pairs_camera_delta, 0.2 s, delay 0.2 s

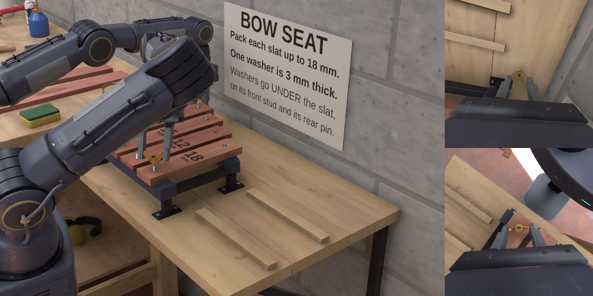R -146 14 1330, -7 99 13, -98 -9 20, 44. L -65 -112 1752, 1 90 44, 71 -32 63, 32. Base. Camera 735, -1 -89 -45

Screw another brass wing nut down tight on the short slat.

R: position x=+1 y=+10 z=+5 grip=-6 | L: position x=+0 y=+0 z=+0 | base forward=+0 left=+0 turn_left=+0.0
